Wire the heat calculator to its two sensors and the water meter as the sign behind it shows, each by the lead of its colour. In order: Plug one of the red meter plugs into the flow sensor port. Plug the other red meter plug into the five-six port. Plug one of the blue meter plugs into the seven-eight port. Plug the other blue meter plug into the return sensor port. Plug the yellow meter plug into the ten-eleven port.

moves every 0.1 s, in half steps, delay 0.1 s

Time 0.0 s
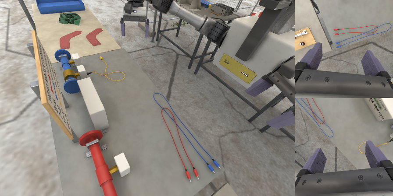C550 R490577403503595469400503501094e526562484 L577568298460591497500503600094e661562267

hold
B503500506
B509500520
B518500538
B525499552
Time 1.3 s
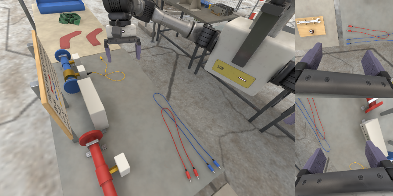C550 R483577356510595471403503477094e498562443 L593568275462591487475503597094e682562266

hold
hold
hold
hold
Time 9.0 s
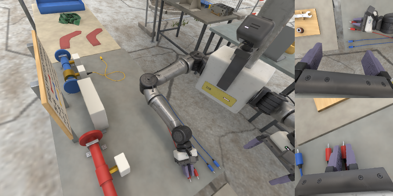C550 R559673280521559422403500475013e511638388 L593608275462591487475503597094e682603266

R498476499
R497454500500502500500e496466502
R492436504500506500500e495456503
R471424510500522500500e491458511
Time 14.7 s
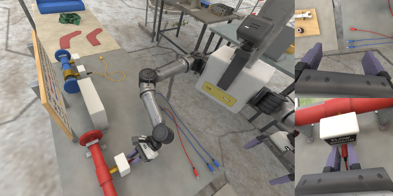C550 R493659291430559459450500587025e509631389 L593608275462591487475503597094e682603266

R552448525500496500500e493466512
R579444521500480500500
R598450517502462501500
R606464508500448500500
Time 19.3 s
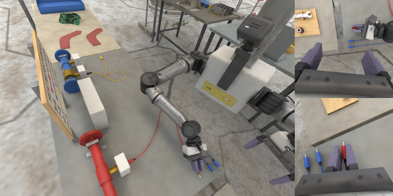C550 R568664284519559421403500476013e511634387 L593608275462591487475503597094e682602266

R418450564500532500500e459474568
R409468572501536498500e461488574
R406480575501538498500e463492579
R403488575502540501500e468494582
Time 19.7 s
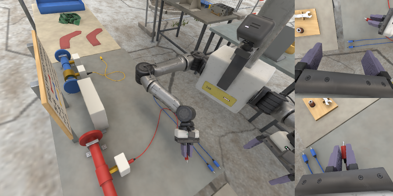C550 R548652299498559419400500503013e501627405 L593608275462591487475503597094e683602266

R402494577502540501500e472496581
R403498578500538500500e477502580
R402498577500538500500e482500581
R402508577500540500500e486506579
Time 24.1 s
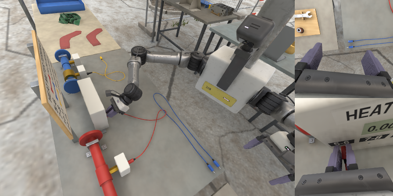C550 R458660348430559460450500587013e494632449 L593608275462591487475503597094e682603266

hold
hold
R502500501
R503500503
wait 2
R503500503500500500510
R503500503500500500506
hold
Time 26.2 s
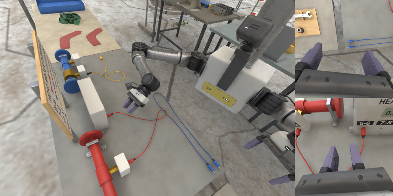C550 R487646346441559445431500573029e495625451 L593608275462591487475503597094e682603266

R611496442500454500500e497498453
R612500440498454499500e498496449
R611506442498454499500e502496442
R610508443500454500500
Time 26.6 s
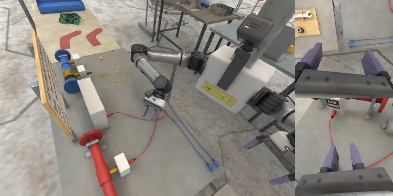C550 R511645334463559428411500546029e494624441 L593608275462591487475503597094e682603266

R610514443500456500500
R611518445501456498500
R610524446501456498500e511508428
R609528448500456500500e513508428
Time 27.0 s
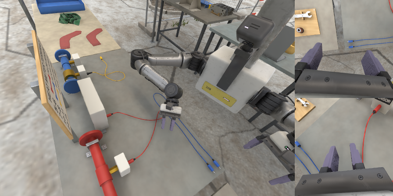C550 R536648321489559420401500514029e495626426 L593608275462591487475503597094e682603266

R608532449500456500500e517512426
R608534449498458499500e521516421
R605536452498458499500
R601534454500460500500
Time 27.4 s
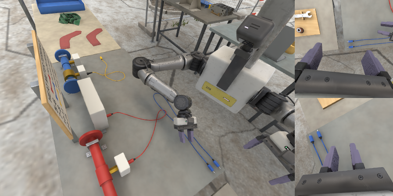C550 R560655310515559421402500481029e500628409 L593608275462591487475503597094e682603266

R586530460500466500500
R568524468500472500500e526498447
R545516480500480500500
R526508488500488500500
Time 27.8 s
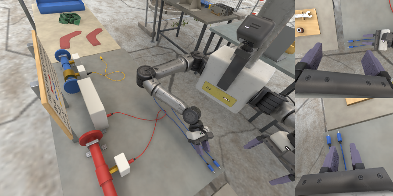C550 R579661301536559427410500456029e506630394 L593608275462591487475503597094e682603266

R512504495
hold
hold
hold
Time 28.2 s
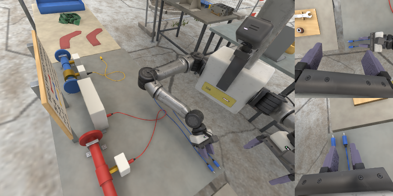C550 R583663299540559429413500451029e508630391 L593608275462591487475503597094e682603266

hold
hold
R498500499
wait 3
R502504494
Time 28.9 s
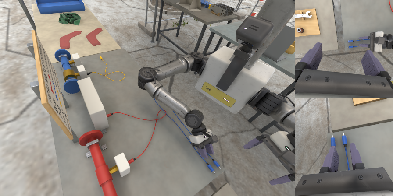C550 R582663299539559429413500451029e508630391 L593608275462591487475503597094e682603266

R507508485
R516518474500498500500
R521524465
R521526465
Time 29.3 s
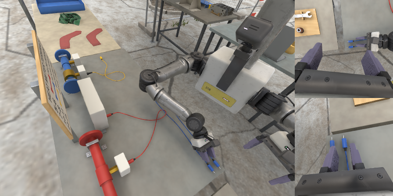C550 R585665295540559430413500451029e510632388 L593608275462591487475503597094e682603266

R519524471
R512522479
R507520485
R504518493e505504494
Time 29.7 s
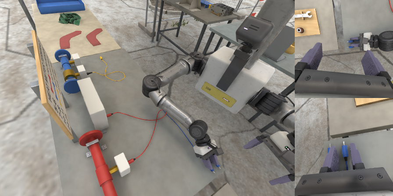C550 R588671289540559430413500450029e514636382 L593608275462591487475503597094e682603266

R503516497e503502497
Re501502498
R500504500500498500500
hold
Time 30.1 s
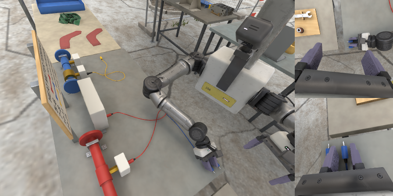C550 R589673289540559430413500450029e515637381 L593608275462591487475503597094e682603266

R498500499500500500471
R500500500
hold
hold
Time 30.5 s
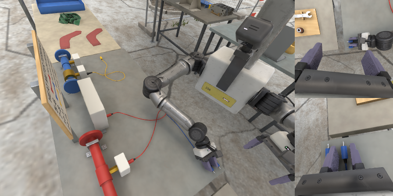C550 R589673288540559430413500450020e515637381 L593608275462591487475503597094e682603266

hold
hold
hold
hold
R500488500
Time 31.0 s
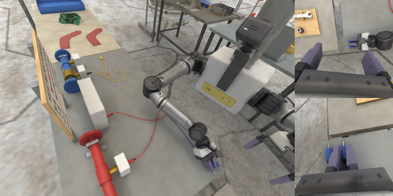C550 R589673288540559430413500450013e515637381 L593608275462591487475503597094e682603266

R499472502
R489448507500504500500
R476432514500508500500
R446430533500520500500
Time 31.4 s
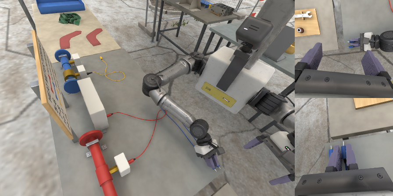C550 R587665289539559429412500452013e514634382 L593608275462591487475503597094e682603266

R418440554500530500500e452470570
R401458566500536500500e449476585 Le500500500
R394472568500540500500e452486592
R391486571500542500500e456496596
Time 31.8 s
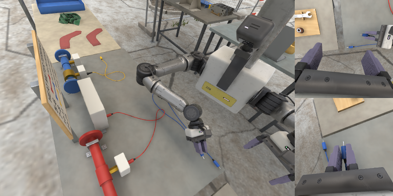C550 R569654301522559422404500473013e505627396 L593609275462591487475503597094e682603266

R390486572500540500500
R387492573502540501500
R387498573503542500500e475502599
R389500574501542498500e482498597
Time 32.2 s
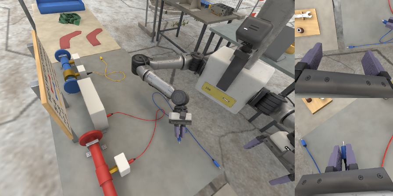C550 R545651317497559419400500504013e497627417 L593608275462591487475503597094e682603266

R388502575500542500500e487504596
R388504575500542500500e494506591
R390508575502542501500e497510591
R390508575502542501500e502508585
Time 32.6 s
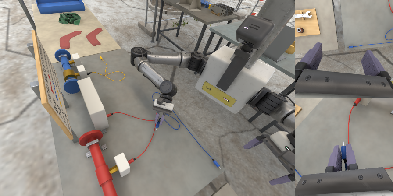C550 R520651334472559424406501535013e494627438 L593608275462591487475503597094e682603266

R389510577500542500500e507504582
R390510575500540500500e510506576
R390514575500540500500e512510570
R391516571500540500500e512506560
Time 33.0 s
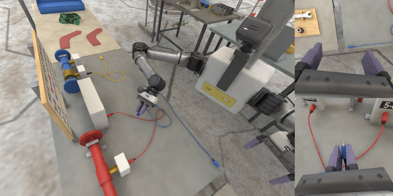C550 R496653350451559436421500561013e496629456 L593608275462591487475503597094e682603266

R395516566502538501500e513504547
R408512554502532501500e509502533
R423512540500524500500
R433510527500520500500
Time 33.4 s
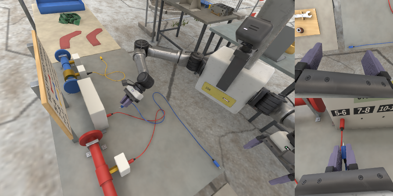C550 R475656364436559451440500580013e498630467 L593608275462591487475503597094e682603266

R439510520500516500500
R441512505500512500500
R443512494500508500500
R456510487
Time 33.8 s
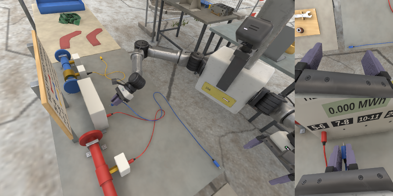C550 R461659367431559459449500586013e498631468 L593608275462591487475503597094e682603266

R472506487
R488504493
R497500497
R500500500
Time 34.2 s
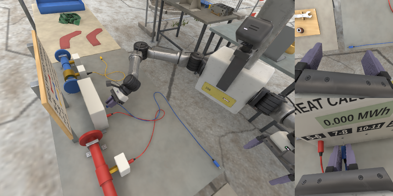C550 R456660364431559459449500586013e497632465 L593608275462591487475503597094e682603266

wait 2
R495500496500502500500
R488500493
R485500490
R485500490
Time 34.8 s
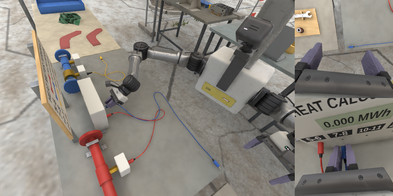C550 R454660364430559460450500587013e497632463 L593608275462591487475503597094e682603266

R484498492
R482498493
R479496491e496490486
R476496491e497490487
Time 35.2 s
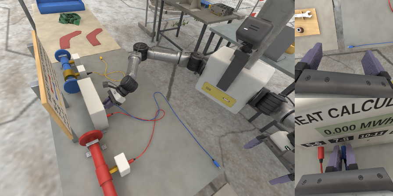C550 R452660362431560459450501587013e497632461 L593608276462592487475503597094e682603266

R471494488e497500487
R466492487499502504500e497504487
R471492488e497502487
R475492492
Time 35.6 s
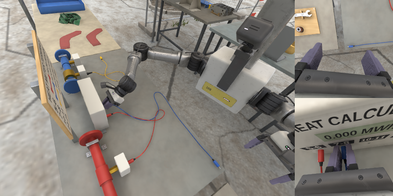C550 R450660361431561460450500587014e496631460 L594609276462592487475503597094e682603266

R487496497
R499498502
R503500503
hold
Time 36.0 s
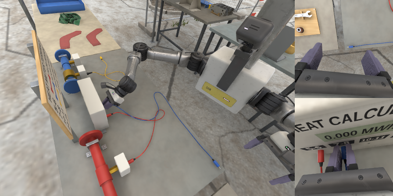C550 R450660361431560460450500587013e496631460 L593608275462591487475503597094e682603266

R502500501499500502500
hold
hold
R502500501500500500510
R502500501500500500506
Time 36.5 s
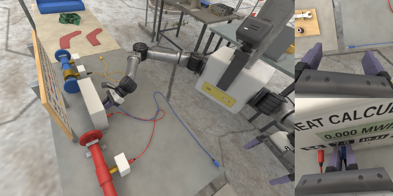C550 R450660361430559460450500587013e496632461 L593608275462591487475503597094e682603266

hold
hold
R503498503500500500509
R507492504
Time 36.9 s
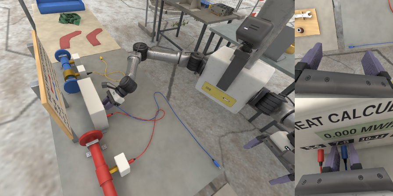C550 R451660361430559460450500587020e496632461 L593608275462591487475503597094e682603266

R515482507
R528468516
R547454518500498500500
R574452505500488500500
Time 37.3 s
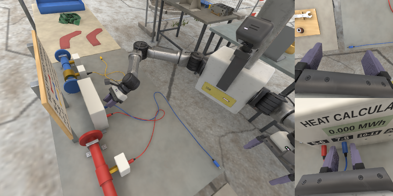C550 R456655364430559460450500587029e497631463 L593608275462591487475503597094e682603266

R598456485500476500500e504480511 Le500502500
R609468466500468500500e500482500
R615478453500464500500e495488481
R617486444500462500500e492492470
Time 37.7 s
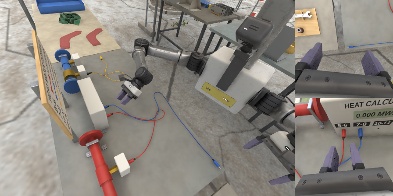C550 R477646360438558447435500576029e498627466 L593608275462591487475503597094e682603266

R614492441501460498500e491494458
R612496440501460498500e489496454
R614498439500460500500e489496444
R615502440500460500500e490494440
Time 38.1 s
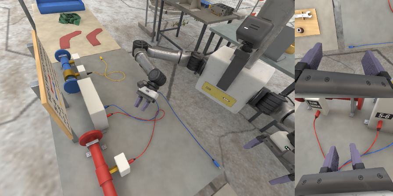C550 R502645347456559432416500554029e496625457 L593608275462591487475503597094e682603266

R614506441498458499500e494496435
R613508443498460499500e495500431
R613512443500460500500e499504421
R613518443500460500500e502506416
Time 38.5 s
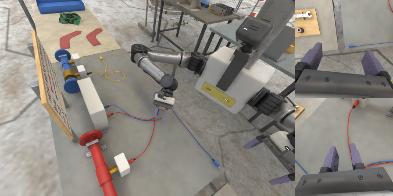C550 R527646335479558422403500526029e494625443 L593608275462591487475503597094e682603266

R613520443500460500500e505508416
R611524445500460500500e511512412
R612528447501462498500e516516409
R610530449500462500500e522520409
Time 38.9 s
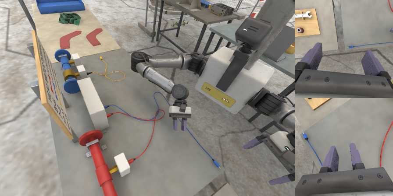C550 R552651322503559419400500496029e496626423 L593608275462591487475503597094e682604266

R609532448500460500500e526522410
R608532449498462499500e532514412
R605532452498464499500
R590526458500468500500
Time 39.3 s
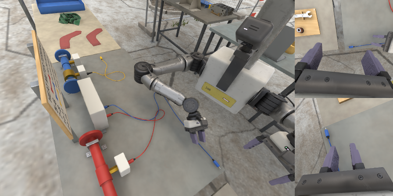C550 R576658311526559423405500468029e502630403 L593608275462591487475503597094e682603266

R572522467500474500500
R548514477500482500500
R527508486500490500500e514496477
R511504496
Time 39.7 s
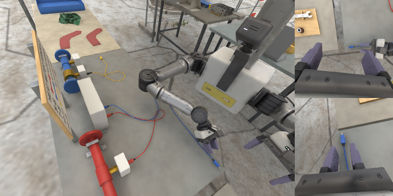C550 R590662304539559429412500452029e509633390 L593608275462591487475503597094e682603266

R503502500500498500500
R500500500
hold
hold
R502504494
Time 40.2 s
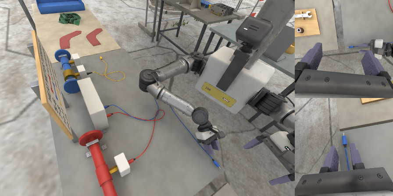C550 R591662304540559430413500450029e510632388 L593608275462591487475503597094e682603266

R506510487
R516518474
R521524465
R521526465e526516469
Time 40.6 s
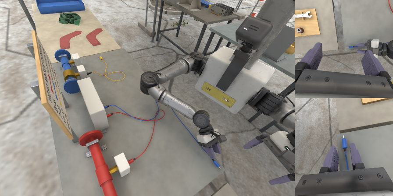C550 R594666299540559430413500450029e513635384 L593608275462591487475503597094e682603266

R517524473e519508477
R512524479500498500500e513512485
R509522486e513520487
R505516494e508514494
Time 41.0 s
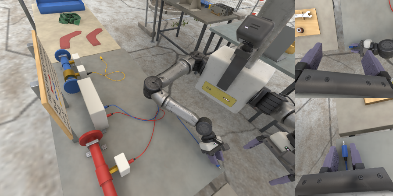C550 R597671294541559430414500450029e516637380 L593609275462592487475503597094e682603266

R503516497e505512497
R500512497e500506500
hold
hold
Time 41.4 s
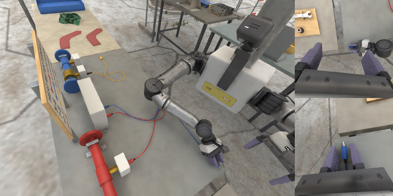C550 R597674293541559430414500450029e517639379 L593608275462591487475503597094e682603266

R500498500500500500471
hold
hold
hold
hold
